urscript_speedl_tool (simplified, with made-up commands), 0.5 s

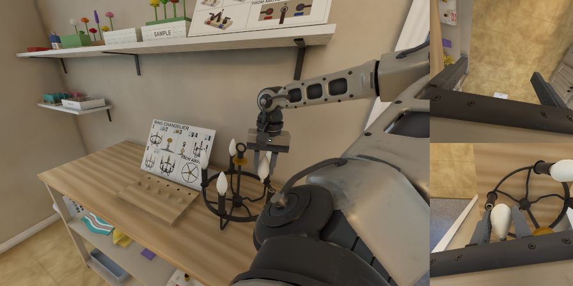R 147 283 440, 0 100 0, -97 0 23, 33. L -347 59 17, 0 100 0, -47 0 -88, 110. Base. Head -62 24. Camera 1387, 0 41 91, 100 0 0

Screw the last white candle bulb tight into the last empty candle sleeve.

right: speedl(in_tool([-0.001, 0.000, 0.000, 0.00, 0.00, 0.00]), a=5)
right: rq_move(184)
left: speedl(in_tool([0.000, 0.000, 0.000, 0.00, 0.00, 0.00]), a=5)
left: rq_move(0)
set_base([-0.062, 0.000, 0.001])
set_head([0.00, 0.00])
